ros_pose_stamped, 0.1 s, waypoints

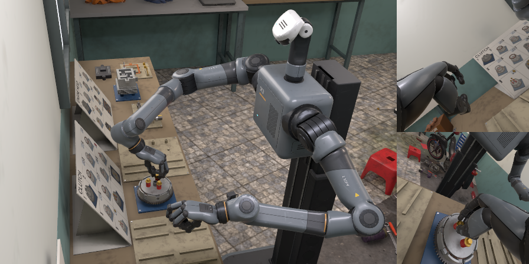R 516 -67 94, -5 3 -100, -93 35 6, 10, tips 17 33 124, 25 60 125, 6 59 125, -13 40 67. L 529 307 198, 64 -12 -75, -74 14 -66, 13, tips 17 -26 108, 26 -67 110, 6 -44 75, -13 -40 67. Base. Camera 731 1221 1154, -23 -80 -55, -97 25 4
right_pose: {position: {x: 0.5165, y: -0.0674, z: 0.0936}, orientation: {x: 0.569, y: -0.822, z: -0.027, w: 0.013}}
right_gripper: {position: 0.0100}
right_thumb: {thumb_x: 0.0169, thumb_y: 0.0330, thumb_z: 0.1236}
right_index: {index_x: 0.0247, index_y: 0.0598, index_z: 0.1249}
right_middle: {middle_x: 0.0056, middle_y: 0.0591, middle_z: 0.1248}
right_ring: {ring_x: -0.0131, ring_y: 0.0405, ring_z: 0.0669}
left_pose: {position: {x: 0.5287, y: 0.3071, z: 0.1976}, orientation: {x: -0.599, y: 0.720, z: -0.270, w: 0.223}}
left_gripper: {position: 0.0132}
left_thumb: {thumb_x: 0.0172, thumb_y: -0.0257, thumb_z: 0.1080}
left_index: {index_x: 0.0258, index_y: -0.0670, index_z: 0.1095}
left_middle: {middle_x: 0.0056, middle_y: -0.0438, middle_z: 0.0750}
left_ring: {ring_x: -0.0131, ring_y: -0.0401, ring_z: 0.0667}
base: {forward: 0.0000, left: 0.0000, turn_left: 0.000}

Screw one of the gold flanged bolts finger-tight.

right_pose: {position: {x: 0.5156, y: -0.0687, z: 0.0946}, orientation: {x: 0.563, y: -0.826, z: -0.025, w: 0.014}}
right_gripper: {position: 0.0036}
right_thumb: {thumb_x: 0.0171, thumb_y: 0.0364, thumb_z: 0.1233}
right_index: {index_x: 0.0247, index_y: 0.0561, index_z: 0.1245}
right_middle: {middle_x: 0.0056, middle_y: 0.0546, middle_z: 0.1248}
right_ring: {ring_x: -0.0132, ring_y: 0.0406, ring_z: 0.0671}
left_pose: {position: {x: 0.5283, y: 0.3069, z: 0.1981}, orientation: {x: -0.597, y: 0.723, z: -0.269, w: 0.219}}
left_thumb: {thumb_x: 0.0172, thumb_y: -0.0258, thumb_z: 0.1080}
left_index: {index_x: 0.0260, index_y: -0.0671, index_z: 0.1095}
left_middle: {middle_x: 0.0056, middle_y: -0.0438, middle_z: 0.0751}
left_ring: {ring_x: -0.0133, ring_y: -0.0401, ring_z: 0.0659}
base: {forward: 0.0000, left: -0.0001, turn_left: 0.000}
